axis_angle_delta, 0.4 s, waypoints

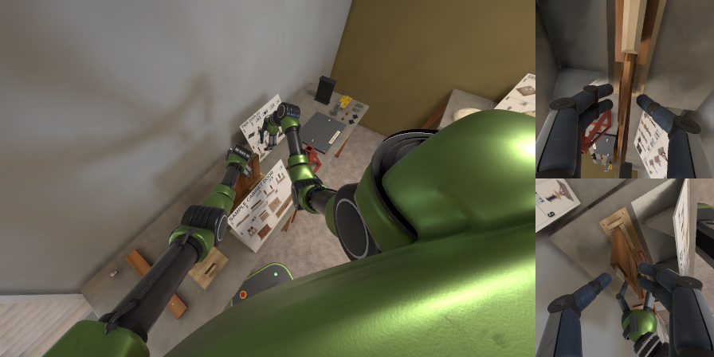R 657 -328 333, -3 32 -95, -100 -5 1, 36, tips 0 -27 146, 12 26 146, -12 26 146. L 628 -185 224, -1 -22 -98, 91 40 -10, 31, tips 0 25 145, 12 -24 146, -12 -23 146. Base. Camera 96 -36 1046, 45 -25 -86, -48 -88 0

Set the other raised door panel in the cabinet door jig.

right position: 0.1 -0.1 0.0; rotation: 0.29 0.47 0.83 0.7; gripper: 3.5; thumb: 0.0 0.1 0.0; index: 0.0 0.0 0.0; middle: 0.0 0.0 0.0
left position: 0.0 0.0 1.2; gripper: 3.6; thumb: 0.0 0.3 0.0; index: 0.0 -0.2 0.0; middle: 0.0 -0.3 0.0
base: 0.0 0.0 0.0
